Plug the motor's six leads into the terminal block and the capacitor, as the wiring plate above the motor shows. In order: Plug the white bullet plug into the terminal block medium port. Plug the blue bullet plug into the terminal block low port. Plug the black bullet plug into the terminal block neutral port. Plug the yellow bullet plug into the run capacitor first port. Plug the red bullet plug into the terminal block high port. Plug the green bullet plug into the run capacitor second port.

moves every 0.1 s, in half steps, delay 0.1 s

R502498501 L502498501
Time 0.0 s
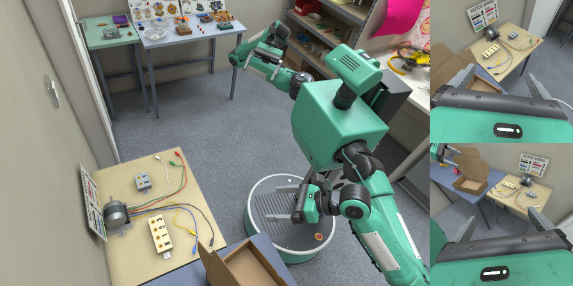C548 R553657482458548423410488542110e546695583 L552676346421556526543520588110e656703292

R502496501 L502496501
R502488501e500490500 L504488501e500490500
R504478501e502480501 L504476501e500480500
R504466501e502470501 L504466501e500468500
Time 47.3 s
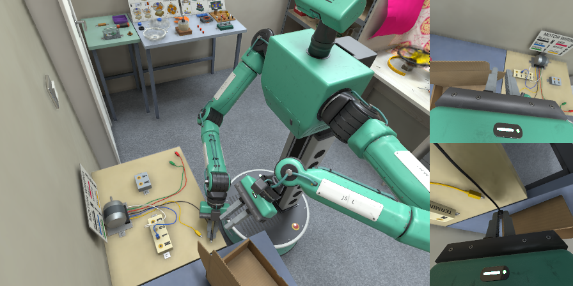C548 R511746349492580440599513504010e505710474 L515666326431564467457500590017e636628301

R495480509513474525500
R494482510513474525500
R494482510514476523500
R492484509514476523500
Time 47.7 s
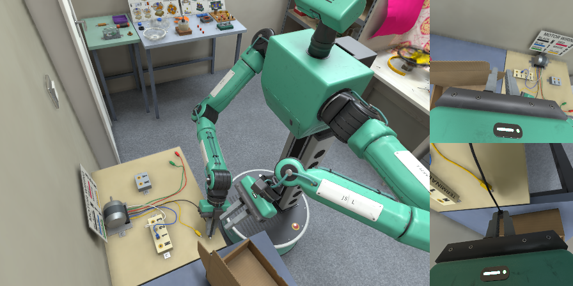C548 R510742350488583446593528522010e501705472 L515666326431564467457500590017e636628301

R493486507511474523500
R490486508511474523500
R489488510513476525500
R491490511513476525500
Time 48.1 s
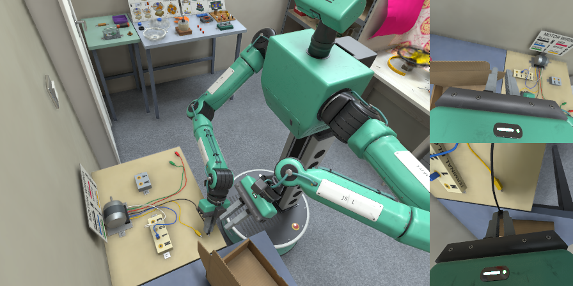C548 R508740352483585451581541542010e496698470 L515666326431564467457500590017e636628301

R490490508513474525500e480464487
R488490509513474525500
R488490509513474525500
R489494507512474522500
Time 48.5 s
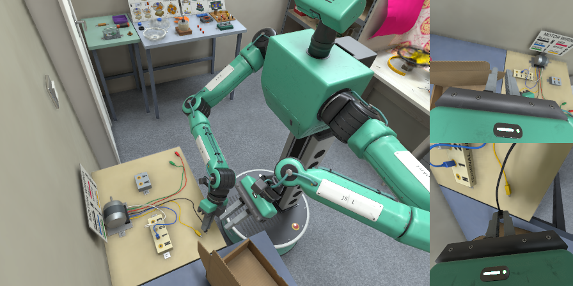C548 R505738353475586456560550563010e491690467 L515666326431564467457500590017e636628301

R487494506511476523500
R486494508513476525500
R486494508513476525500
R485496505513474525500
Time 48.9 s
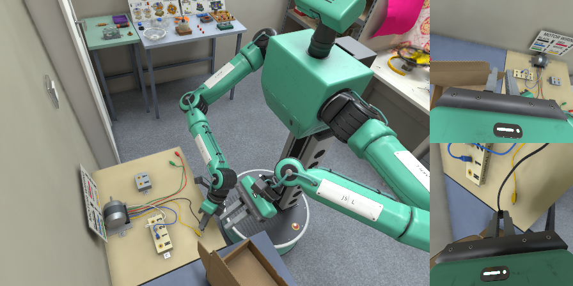C548 R502738354467585459537552577010e488684465 L515666326431564467457500590017e636628301

R485496505513474525500
R483496504511476523500
R483496504511476523500
R482496503513474525500
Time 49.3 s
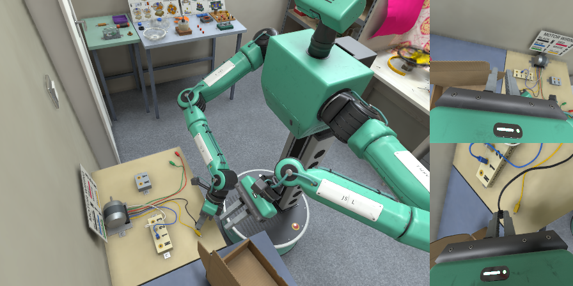C548 R498738355461582459515550586010e487680463 L515666326431564467457500590017e636628301

R482498503513474525500
R480498502513476525500
R480498502512476522500
R478498501513474525500
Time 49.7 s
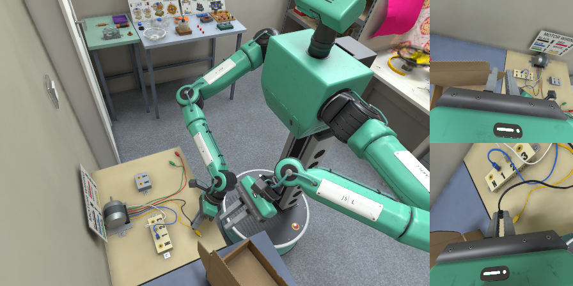C548 R494738355453578459490541591010e485674461 L515666326431564467457500590017e636628301

R477500500513474525500
R476500497513476525500e498474487
R476500497511476523500e498474487
R474500496511474523500
